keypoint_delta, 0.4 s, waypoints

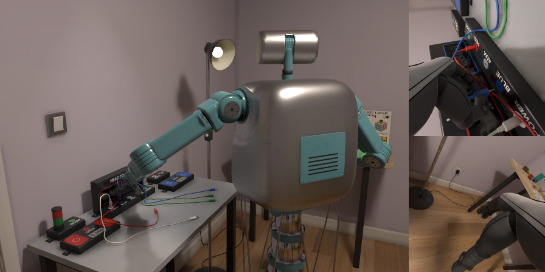R 500 669 1599, 0 100 0, -38 0 92, 96, tips 15 -12 123, 21 106 124, 4 106 125. L -393 585 1358, -77 63 12, -21 -6 -98, 1, tips 18 -34 107, 19 -57 109, 6 -45 62. Base. Camera 657, 0 23 97, 100 1 0

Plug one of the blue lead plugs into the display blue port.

Rt500500500 L500510501504504507502503498t503475482i506524480m500500500 B500500500
